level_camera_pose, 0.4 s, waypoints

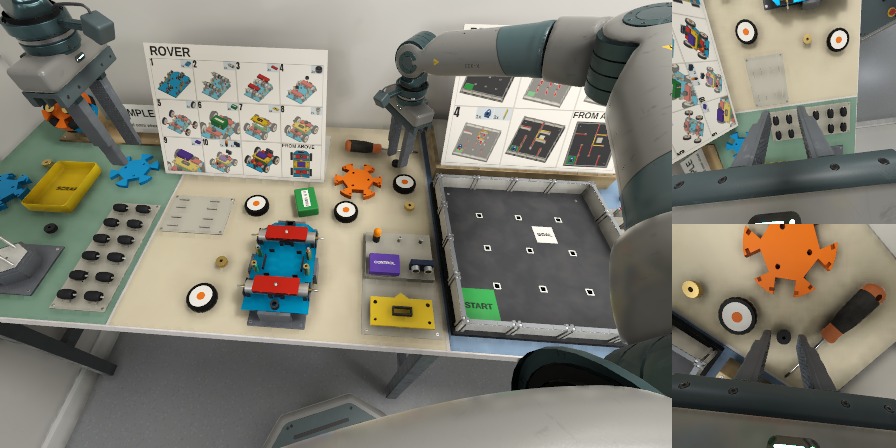R 162 557 636, 0 100 0, -44 0 90, 40. L -359 351 423, 0 100 0, -7 0 -100, 41. Base. Camera 587, 0 80 60, 100 0 0
R541639409500600500456500590040 L410588356500600500493500400041 B500500500

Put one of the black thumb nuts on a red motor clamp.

R541643409500600500456500590040
